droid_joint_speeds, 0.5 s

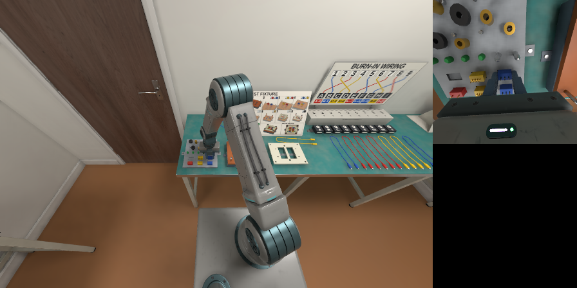R joints -21 45 1 110 -2 25 25, 501 181 832, 0 0 -100, -1 -100 0, 29. Torso joints 565. Base. Camera 0 149 1571, 63 -1 -78, -1 -100 0

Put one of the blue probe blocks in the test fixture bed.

[0.07, -0.17, 0.01, 0.04, 0.00, 0.13, -0.05, 0.82, 0.000, 0.000, 0.000, 0.000]
